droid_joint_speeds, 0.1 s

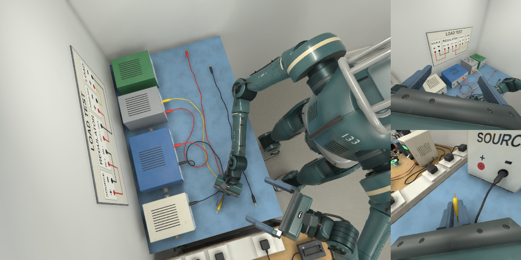R joints 34 17 -71 83 7 -33 -143, 508 61 34, 62 53 -58, 66 -75 2, 11. L joints 49 40 -14 134 -107 74 4, 426 100 495, 58 -75 -30, -81 -56 -18, 110. Torso joints 484. Base. Camera 560 69 1291, -7 -27 -96, -90 43 -5

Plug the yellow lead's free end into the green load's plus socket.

[-0.36, 0.33, 0.39, 0.90, -0.52, -0.87, 0.47, 1.00, -0.01, 0.01, 0.01, 0.00, 0.01, 0.00, -0.01, 0.00, 0.000, 0.000, 0.000, 0.00]
